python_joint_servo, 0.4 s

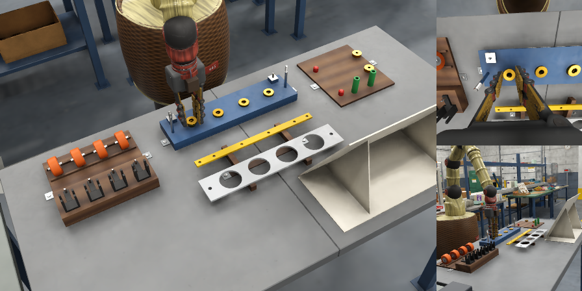R joints 34 10 37 101 0 32 -20, 433 -274 59, 0 0 -100, 25 97 0, 30. Torso joints 252. Camera 1237 -832 992, -53 43 -73, 67 74 -5
arm.servo_j([0.597, 0.174, 0.642, 1.767, -0.005, 0.559, -0.345])
arm.gripper.move(0.030)
torso.move(0.252)

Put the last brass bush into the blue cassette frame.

arm.servo_j([0.596, 0.186, 0.652, 1.765, -0.005, 0.538, -0.344])
arm.gripper.move(0.020)
